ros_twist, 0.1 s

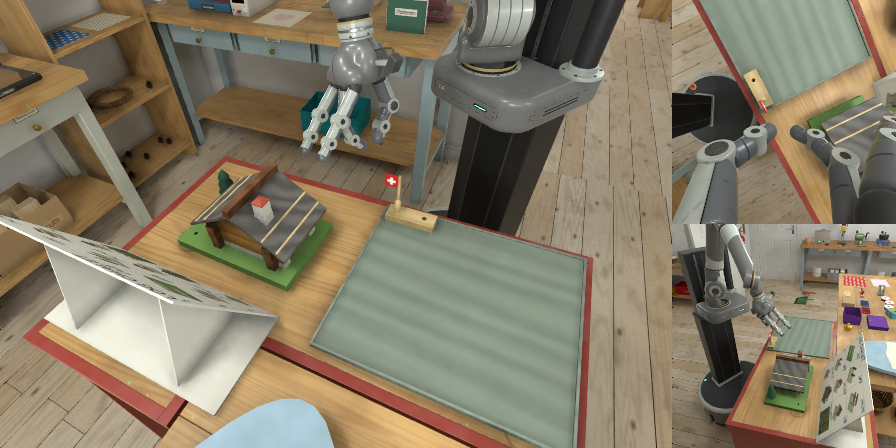R 455 79 216, 4 28 -96, 100 6 6, 17, tips 0 -22 175, 30 122 159, 0 18 177, -30 124 158. Camera 817 610 633, -32 -62 -71, -86 51 -5

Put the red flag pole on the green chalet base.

twist: {linear: {x: -0.129, y: 0.105, z: -0.105}, angular: {x: -0.08, y: 0.01, z: -0.09}}
gripper: {position: 0.019}
thumb: {thumb_x: 0.000, thumb_y: 0.000, thumb_z: 0.000}
index: {index_x: 0.000, index_y: 0.000, index_z: 0.000}
middle: {middle_x: 0.000, middle_y: 0.000, middle_z: 0.000}
ring: {ring_x: 0.000, ring_y: 0.000, ring_z: 0.000}
